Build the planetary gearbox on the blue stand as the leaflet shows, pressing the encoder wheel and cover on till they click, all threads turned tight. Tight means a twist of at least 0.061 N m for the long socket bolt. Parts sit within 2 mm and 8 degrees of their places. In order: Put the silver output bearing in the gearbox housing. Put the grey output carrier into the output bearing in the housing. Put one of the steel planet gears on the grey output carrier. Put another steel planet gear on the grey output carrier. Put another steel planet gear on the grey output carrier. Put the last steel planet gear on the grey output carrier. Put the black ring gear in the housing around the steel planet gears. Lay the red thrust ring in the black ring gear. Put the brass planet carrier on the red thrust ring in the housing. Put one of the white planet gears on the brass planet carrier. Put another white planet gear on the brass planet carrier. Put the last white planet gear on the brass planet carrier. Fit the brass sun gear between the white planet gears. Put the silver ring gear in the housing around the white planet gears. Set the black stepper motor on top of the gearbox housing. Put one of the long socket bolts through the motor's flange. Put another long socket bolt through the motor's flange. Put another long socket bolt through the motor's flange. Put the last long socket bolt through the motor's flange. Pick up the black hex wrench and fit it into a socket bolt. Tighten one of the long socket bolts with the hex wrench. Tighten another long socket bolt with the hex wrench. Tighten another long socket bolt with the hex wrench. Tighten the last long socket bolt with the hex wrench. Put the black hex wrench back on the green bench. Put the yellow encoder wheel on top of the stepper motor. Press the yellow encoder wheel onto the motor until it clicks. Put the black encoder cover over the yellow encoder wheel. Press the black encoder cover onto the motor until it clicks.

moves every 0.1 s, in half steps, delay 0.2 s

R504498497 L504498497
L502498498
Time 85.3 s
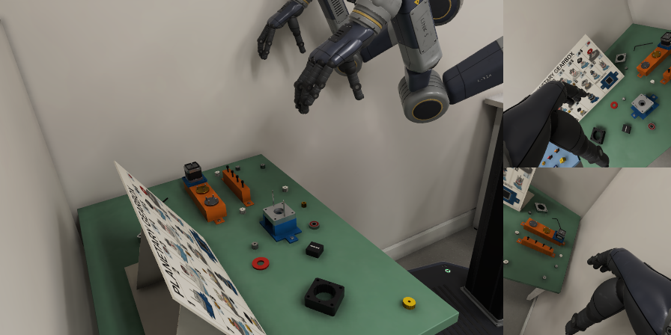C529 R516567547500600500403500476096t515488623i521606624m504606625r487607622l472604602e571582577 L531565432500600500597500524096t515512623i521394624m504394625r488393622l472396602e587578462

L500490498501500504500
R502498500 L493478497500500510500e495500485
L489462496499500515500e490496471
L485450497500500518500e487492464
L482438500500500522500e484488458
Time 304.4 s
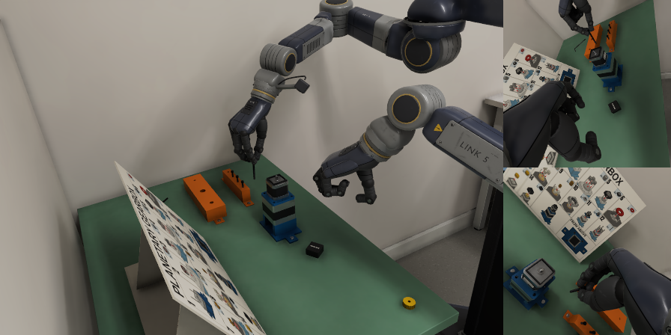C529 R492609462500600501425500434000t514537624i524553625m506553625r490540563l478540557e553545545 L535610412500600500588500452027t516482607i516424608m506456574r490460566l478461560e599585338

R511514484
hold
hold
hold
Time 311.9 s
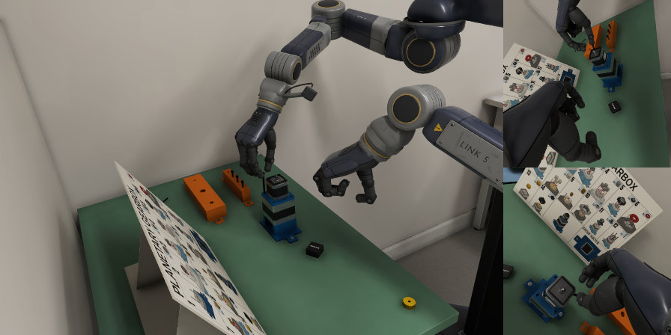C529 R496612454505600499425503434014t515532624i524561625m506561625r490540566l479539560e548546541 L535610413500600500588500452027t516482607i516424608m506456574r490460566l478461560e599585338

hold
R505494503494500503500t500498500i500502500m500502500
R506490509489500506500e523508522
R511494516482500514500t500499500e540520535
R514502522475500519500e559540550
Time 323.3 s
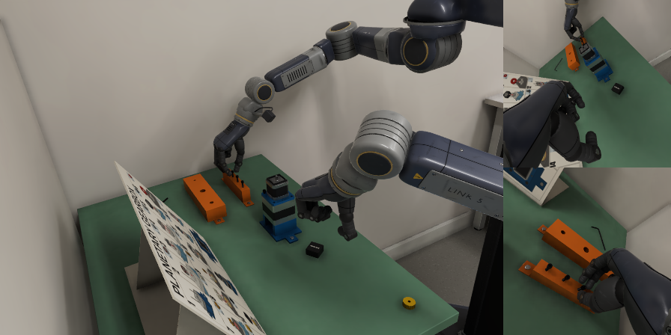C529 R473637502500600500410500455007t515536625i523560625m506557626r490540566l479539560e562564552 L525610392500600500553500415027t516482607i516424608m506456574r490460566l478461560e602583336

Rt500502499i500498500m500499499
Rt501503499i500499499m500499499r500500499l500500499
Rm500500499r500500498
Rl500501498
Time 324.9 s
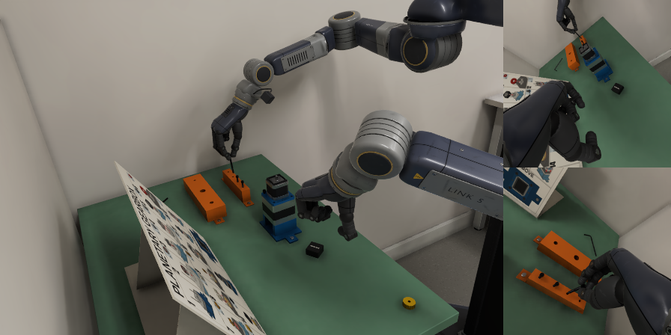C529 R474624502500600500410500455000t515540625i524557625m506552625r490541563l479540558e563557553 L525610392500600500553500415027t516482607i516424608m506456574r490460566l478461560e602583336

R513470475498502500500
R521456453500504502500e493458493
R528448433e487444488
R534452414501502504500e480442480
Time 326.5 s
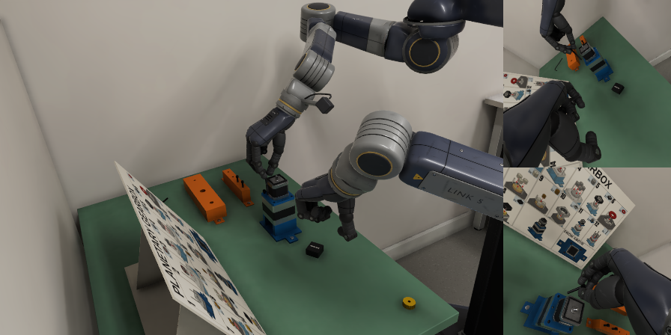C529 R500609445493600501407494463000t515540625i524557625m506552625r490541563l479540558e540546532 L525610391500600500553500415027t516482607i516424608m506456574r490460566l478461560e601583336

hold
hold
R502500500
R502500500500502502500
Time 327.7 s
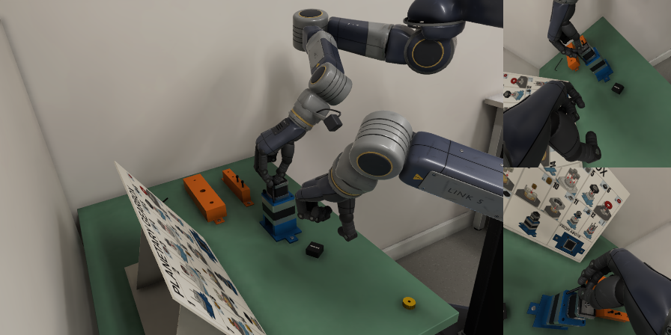C529 R502613443489599505402491480000t515540625i524557625m506552625r490541563l479540558e534549524 L525610391500600500553500415027t516482607i516424608m506456574r490460566l478461560e601584336

R502502500
hold
R502502500
hold
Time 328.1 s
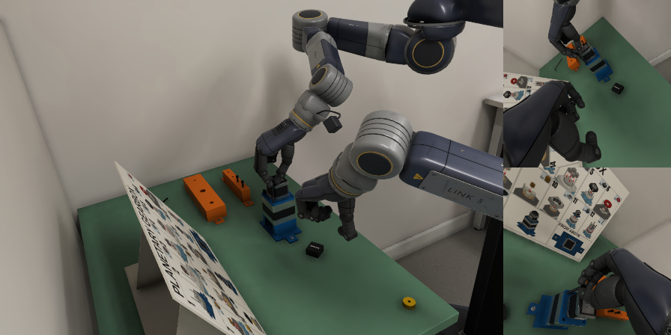C529 R502614444489599506402491481000t515540625i524557625m506552625r490541563l479540558e534550524 L525610392500600500553500415027t516482607i516424608m506456574r490460566l478461560e601584336

hold
hold
R504502501
R504502501500500502500
R504502499
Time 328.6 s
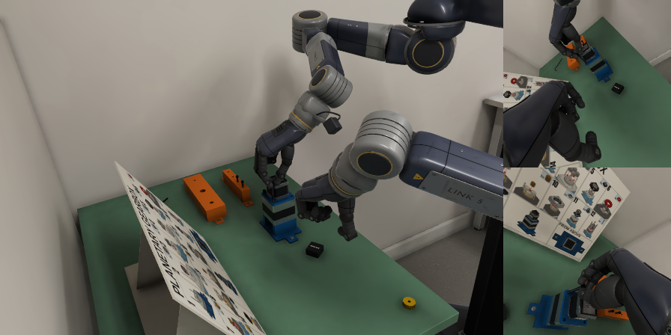C529 R502614444489599506402491480000t515540625i524557625m506552625r490541563l479540558e534550524 L525610392500600500553500415027t516482607i516424608m506456574r490460566l478461560e601584336

R504502499
hold
R502502502
hold
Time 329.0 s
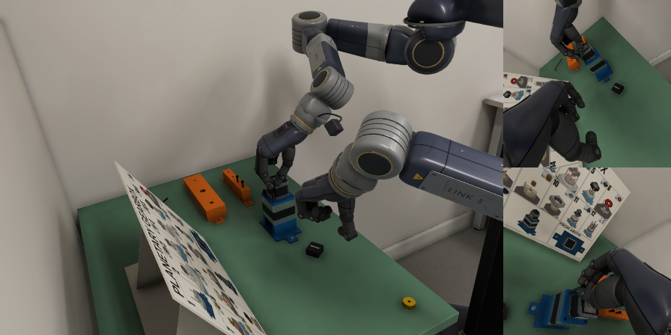C529 R502615444489599506402490480000t515540625i524557625m506552625r490541563l479540558e534550523 L525610392500600500553500415027t516482607i516424608m506456574r490460566l478461560e601584336

R500504500
hold
R500506500
Re497498496
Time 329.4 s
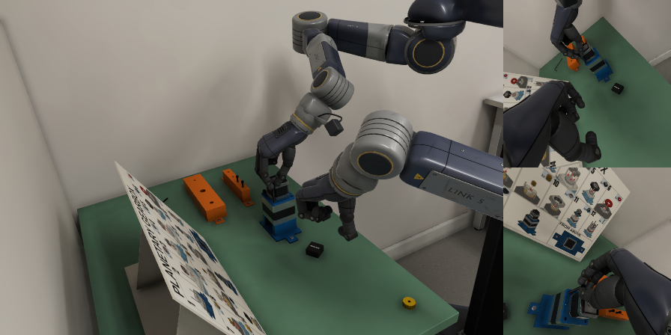C529 R502615443488599506402490480000t515540624i524557625m506552625r490541563l479540558e534551524 L525610391500600500553500415027t516482607i516424608m506456574r490460566l478461560e601584336

R500506502
hold
hold
R500502498504500499500
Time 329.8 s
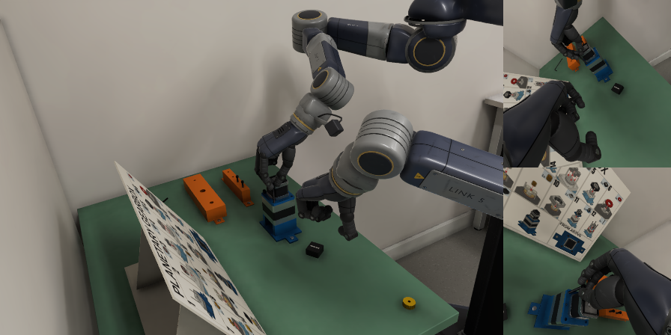C529 R502615443488599506402490480000t514541624i524557625m506552625r490541563l479540558e533550523 L525610392500600500552500415027t516482607i516424608m506456574r490460566l478461560e602583336

R499496496508500498500
R496496493510500498500
R498496492509500496500
R501496496506500497500
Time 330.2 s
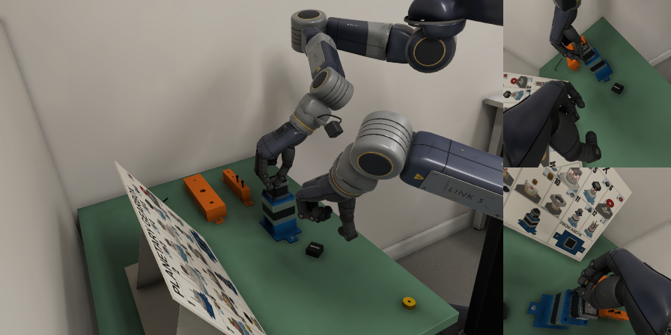C529 R502615443489599508402491480000t515540624i524557625m506552625r490541563l479540558e532549521 L525610392500600500553500415027t516482607i516424608m506456574r490460566l478461560e602583336

hold
hold
hold
hold
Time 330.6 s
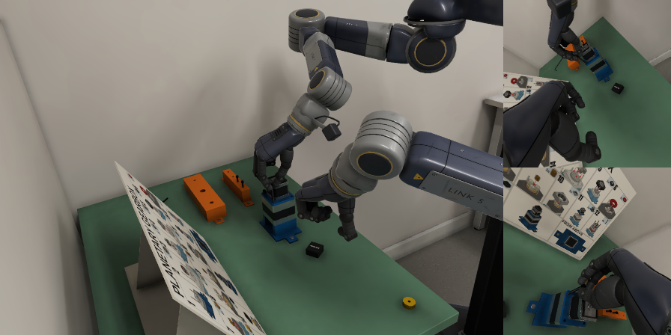C529 R502614442491599513402494480000t515540624i524557625m506552625r490541563l479540558e531548518 L525610391500600500553500415027t516482607i516424608m506456574r490460566l478461560e602583336

hold
R502500500502500500500
R502500500502500502500
hold
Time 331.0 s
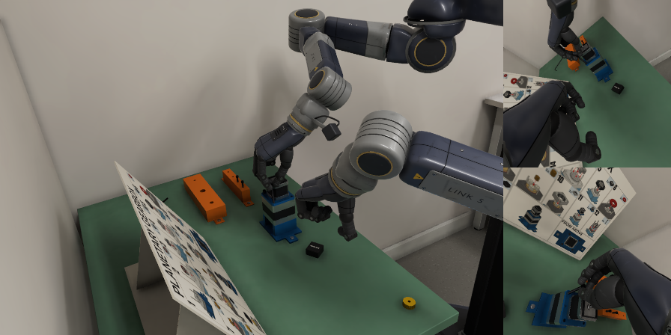C529 R502614442491599513402494480000t515540624i524557625m506552625r490541563l479540558e531548518 L525610391500600500553500415027t516482607i516424608m506456574r490460566l478461560e602583336

R504500499
hold
R504502501
R502502502
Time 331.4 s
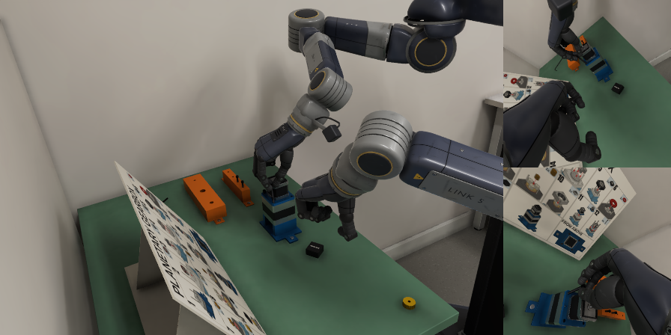C529 R502615442491599514402494480000t515540624i524557625m506552625r490541563l479540558e531548518 L525610391500600500553500415027t516482607i516424608m506456574r490460566l478461560e602583336

R502502500
R502502500
R502502500
hold
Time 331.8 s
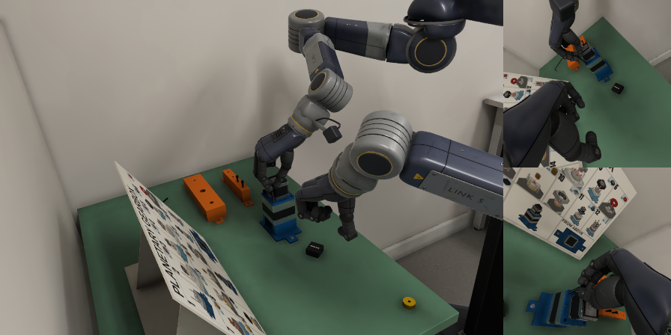C529 R502615442491599514402494480000t515540624i524557625m506552625r490541563l479540558e531548518 L525610392500600500553500415027t516482607i516424608m506456574r490460566l478461560e602583336

hold
hold
Rt500501500
Rt500501500i500499500
R502498502t500498500i500502500m500502500
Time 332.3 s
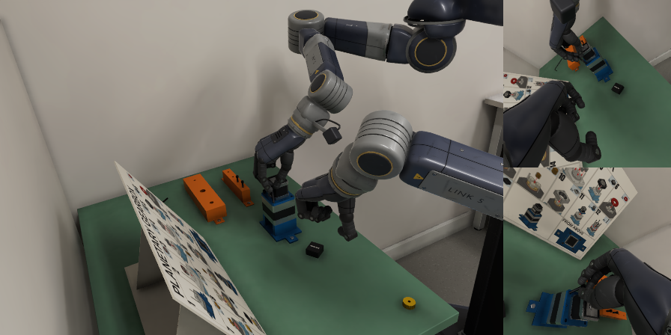C529 R502616442491599514402494480000t515540624i524557625m506552625r490541563l479540558e531549518 L525610392500600500553500415027t516482607i516424608m506456574r490460566l478461560e602583336

Rt500497500i500503500m500503500
Rt500496500i500504500m500505500
Rt500493500i500505500m500507500r500500501
Ri500502500m500506500r500500502l500500501
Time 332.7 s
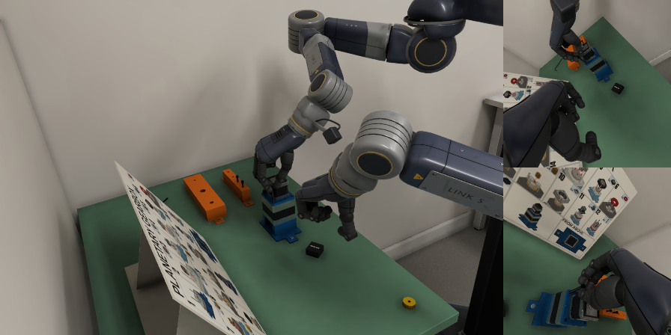C529 R502616442491599514402494480002t515539625i524559625m506554625r490541563l479540558e531549518 L525610392500600500553500415027t516482607i516424608m506456574r490460566l478461560e602583336

Ri499500500
Ri500499500
Ri500499500l500499501
R502498500
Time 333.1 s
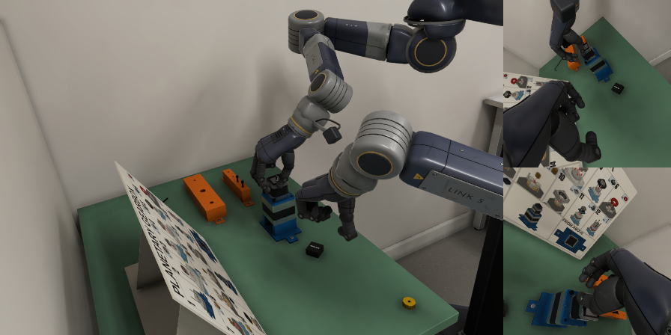C529 R502616442491599514402494480014t515532625i524562625m506561625r490541565l479540558e531549518 L525610392500600500553500415027t516482607i516424608m506456574r490460566l478461560e602583336

R502494500r500499501
R502490500
R502488500
R504484499
R504478501e504482497
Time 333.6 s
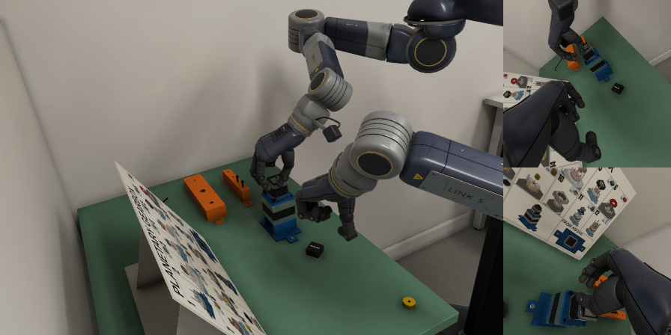C529 R502614442491599514402494480014t515532625i524561625m506561625r490540566l478539559e531548518 L525610392500600500553500415027t516482607i516424608m506456574r490460566l478461560e602583336

R502480502
R502488500
hold
hold
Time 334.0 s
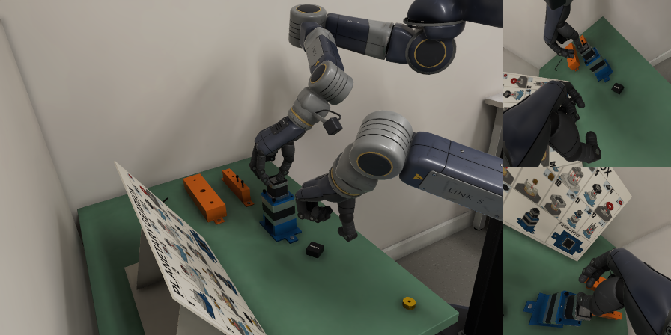C529 R502611442491599514402494480014t515532625i524561625m506561625r490540566l478539559e532545518 L525610391500600500553500415027t516482607i516424608m506456574r490460566l478461560e601584336

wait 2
R495494515500492500500t500498500i500502500m500502500
R486490533500484498500
R475488560497472496500
R467492580496462493500e575498601
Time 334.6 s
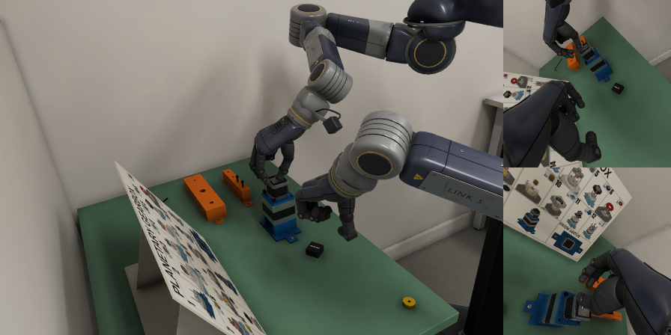C529 R501610443491599514403494477015t515532625i524562625m506561625r490540566l478539559e532545520 L525610391500600500553500415027t516482607i516424608m506456574r490460566l478461560e601584336

R459500594496454493500e586502597
R458508596496452493500e583500579
R460518587495454493500e564514555
R462524577495456495500
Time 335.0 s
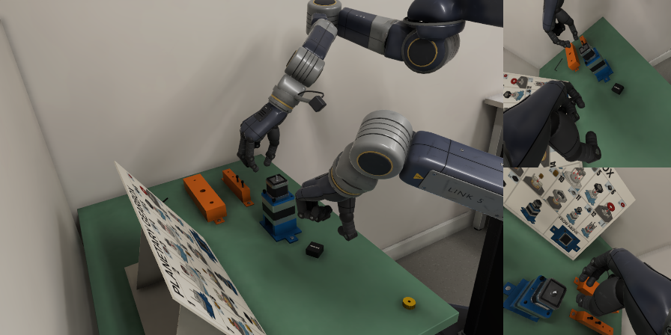C529 R494609459492599510412498453018t514530625i524563625m506563625r490540566l478539559e547545540 L525610392500600500552500415027t516482607i516424608m506456574r490460566l478461560e602583336

R465530572497456496500
R467540572497454494500
R469548571497452494500
R469554569497454494500
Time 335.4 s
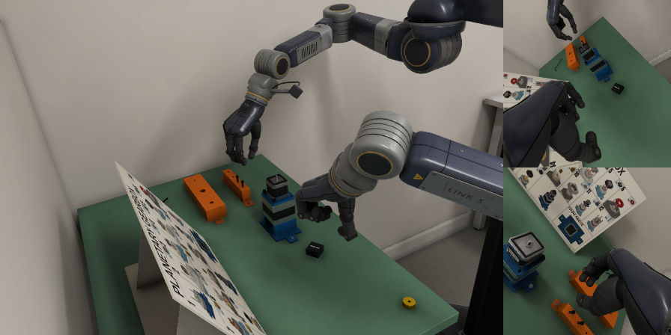C529 R485615476495600505432500427018t514530625i524563625m506563625r490540566l478539559e558553550 L525610392500600500553500415027t516482607i516424608m506456574r490460566l478461560e601584336

R473554560497458494500
R482542542499470496500
R491526524500482500500
R498510511500490500500
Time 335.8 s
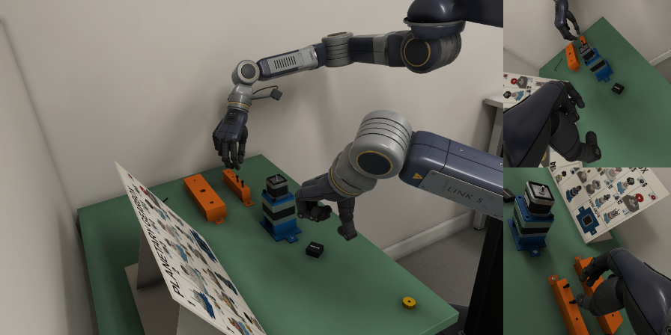C529 R478626491499600500460500408018t514530625i524563625m506563625r490540566l478539559e557570548 L525610392500600500553500415027t516482607i516424608m506456574r490460566l478461560e601584336

hold
hold
R502498500
hold
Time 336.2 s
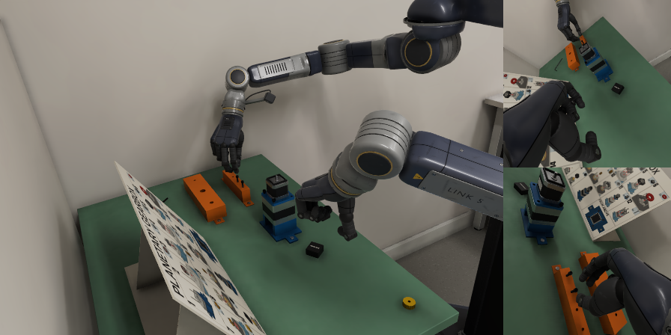C529 R477630495500600499468499405018t514530625i524563625m506563625r490540566l478539559e555573545 L525610392500600500553500415027t516482607i516424608m506456574r490460566l478461560e601584336

hold
R504504499
R504512499502500502500
R504518501
R504520499
R504520499
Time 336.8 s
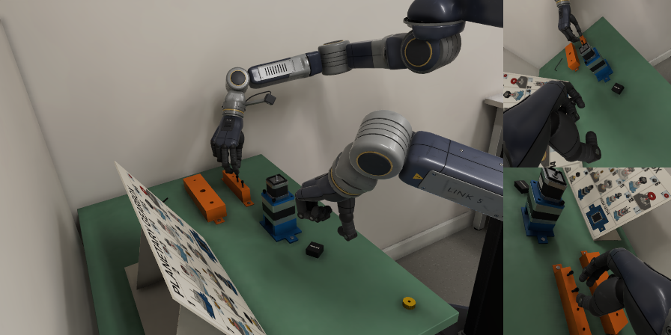C529 R477631495500600500468500405018t514530625i524563625m506563625r490540566l478539559e555574545 L525610392500600500553500415027t516482607i516424608m506456574r490460566l478461560e601584336

R504518499e495506495
R502512500e497500496
hold
hold
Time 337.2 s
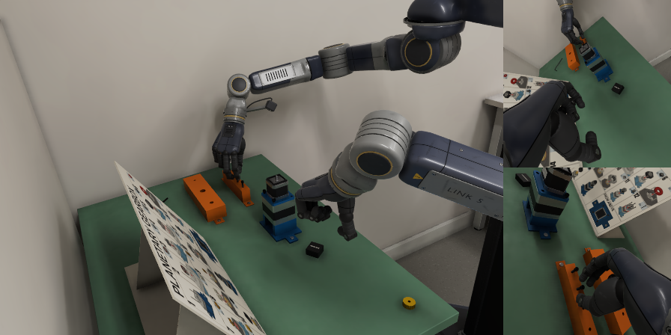C529 R477636495500600500468500405018t514530625i524563625m506563625r490540566l478539559e555576545 L525610392500600500553500415027t516482607i516424608m506456574r490460566l478461560e601583336

Rt501502500i500499500
Rt501506500i500495500m500496500
hold
Rt500506500i500495500m500496500
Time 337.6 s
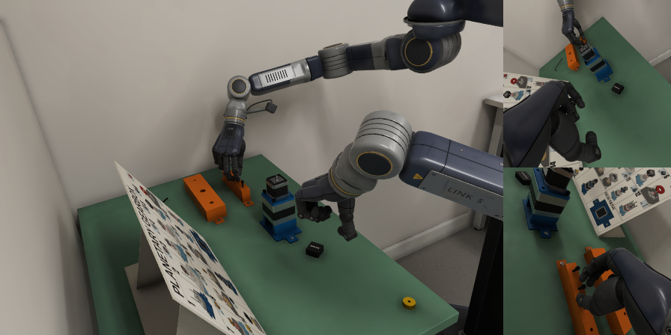C529 R477637495500600500468500405017t515531625i524563625m506563625r490540566l478539559e555576545 L525610392500600500553500415027t516482607i516424608m506456574r490460566l478461560e602583336

Rt500505500i500495500m500496500
Rt500505500i500495500m500496500
Rt500505500i500494500m500496500
Rt500505500i500495500m500495501
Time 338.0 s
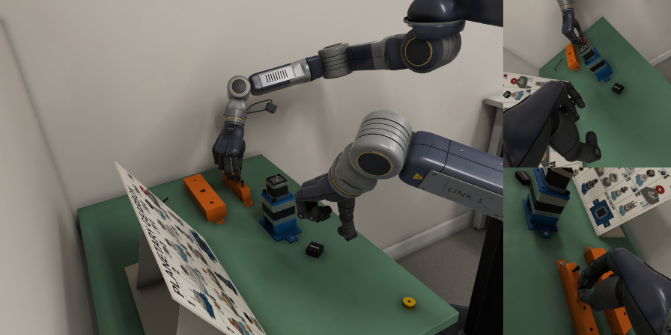C529 R477637495500600500468500405003t515538625i524556626m506557625r490540566l478539559e555576545 L525610392500600500553500415027t516482607i516424608m506456574r490460566l478461560e602583336

Rt500501499m500495500
Rt500504498i499497499m500499499
Rr500501498l501500499
hold
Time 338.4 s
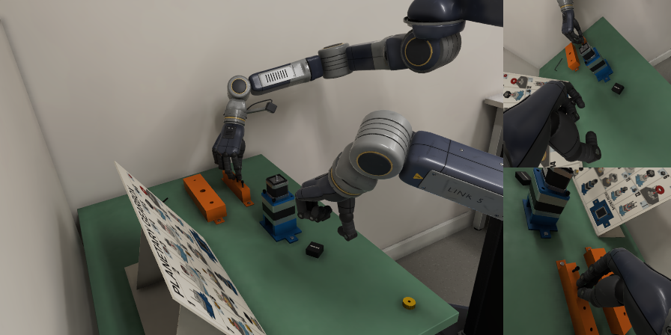C529 R477637495499600500468500405000t515539625i525552626m506553626r490540566l478539559e555576545 L525610392500600500553500415027t516482607i516424608m506456574r490460566l478461560e602583336

Rl500501498
hold
hold
R504484499
R504468499
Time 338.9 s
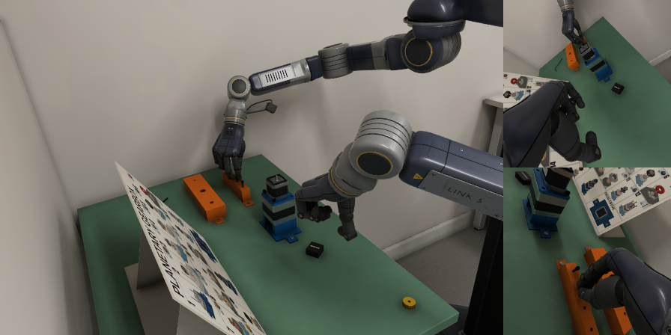C529 R477637495500600500468500405000t515540624i524552626m506555625r490541564l478540557e555576545 L525610392500600500553500415027t516482607i516424608m506456574r490460566l478461560e602583336

R502456500
R502452498
R504456497
R504466499e496478503
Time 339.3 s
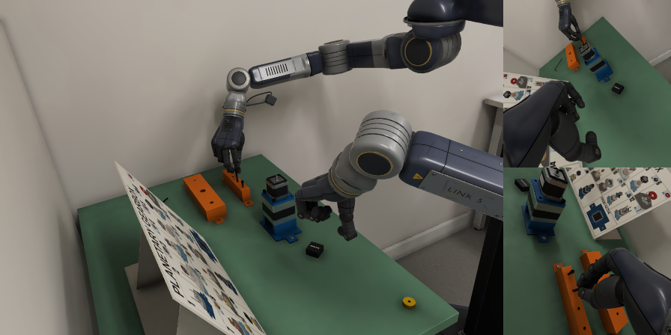C529 R477630495499600500468500405000t515540624i524552626m506555625r490541564l478540557e555574546 L525610392500600500553500415027t516482607i516424608m506456574r490460566l478461560e602583336

R502480500
R502492500
hold
hold
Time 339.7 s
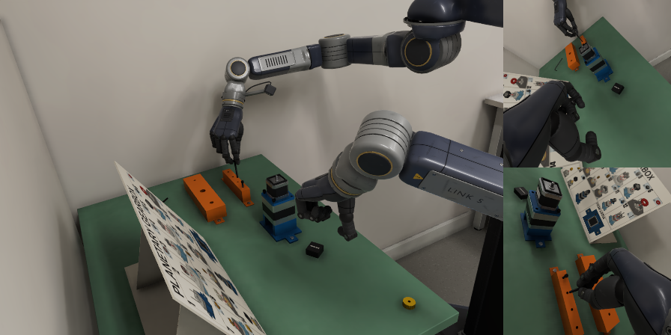C529 R477624495499600500468500405000t515540624i524552626m506555625r490541564l478540557e555569546 L525610392500600500553500415027t516482607i516424608m506456574r490460566l478461560e601583336

R511490492
R518480480
R530468466
R542458453498500502500
R552456443e515474513
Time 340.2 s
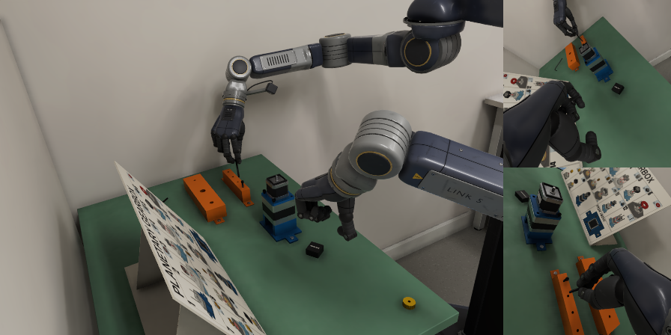C529 R479623493500600500468500405000t515540624i524552626m506555625r490541564l478540557e556569547 L525610392500600500553500415027t516482607i516424608m506456574r490460566l478461560e601583336

R559458435498502502500e513466512
R562464431
R563472428498500502500
R561480427e498476500
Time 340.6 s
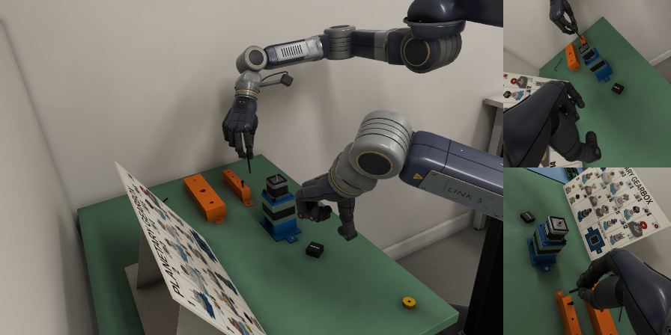C529 R489614481498600500468499405000t515540624i524552626m506555625r490541564l478540557e559563550 L525610392500600500552500415027t516482607i516424608m506456574r490460566l478461560e601583336

R560486431498500502500
R550494443
R539500458
R524508475
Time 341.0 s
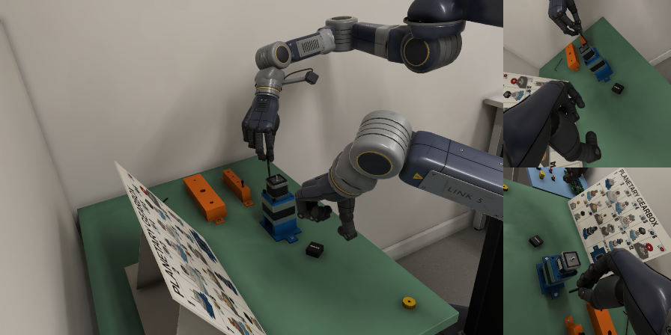C529 R502609466496600499467498405000t515540624i524552626m506555625r490541564l478540557e560558551 L525610392500600500553500415027t516482607i516424608m506456574r490460566l478461560e601583336

R512514489
hold
hold
R502498500
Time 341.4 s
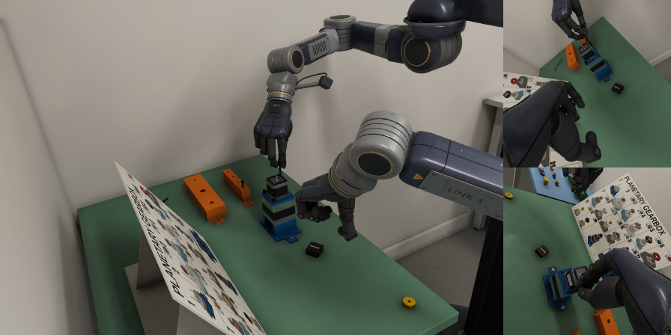C529 R507611460496600499467498405000t515540624i524552626m506555625r490541564l478540557e558558550 L525610392500600500553500415027t516482607i516424608m506456574r490460566l478461560e601583336

hold
R502500500
R502504502496500501500
R501508504494500501500
R501508504
